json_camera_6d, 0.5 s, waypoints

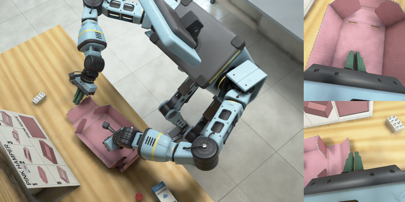R -353 1 1520, -47 80 38, -71 -59 38, 6. L -195 175 1457, -48 14 87, 70 -54 47, 7. Base. Camera 2146, 0 -53 -85
{"right": {"position": [-0.353, 0.001, 1.520], "rotation": [-0.526, 0.091, -0.846, -0.710, -0.594, 0.378], "gripper": 0.006}, "left": {"position": [-0.195, 0.175, 1.457], "rotation": [-0.533, -0.830, -0.167, 0.695, -0.541, 0.473], "gripper": 0.007}, "base": [0.000, 0.000, 0.000]}

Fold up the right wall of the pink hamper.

{"right": {"position": [-0.348, 0.006, 1.509], "rotation": [-0.526, 0.089, -0.846, -0.715, -0.584, 0.384], "gripper": 0.009}, "left": {"position": [-0.196, 0.184, 1.472], "rotation": [-0.541, -0.827, -0.155, 0.697, -0.543, 0.468], "gripper": 0.009}, "base": [0.000, 0.000, 0.000]}
